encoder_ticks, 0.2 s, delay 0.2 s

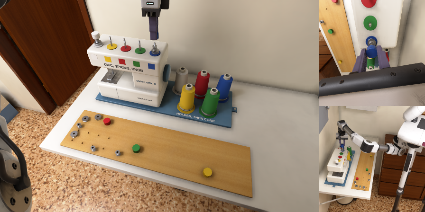R joints -60 110 87 90 -110 -93 -149, 766 116 307, 0 0 -100, 89 46 0, 25. Torso joints 656. Base. Camera 324 -201 588, 54 37 -76, 55 -83 -1
1371,3299,3040,3068,795,993,355,25,656,0,0,2048

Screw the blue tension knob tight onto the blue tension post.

1369,3290,3046,3077,804,1001,351,18,656,0,0,2048
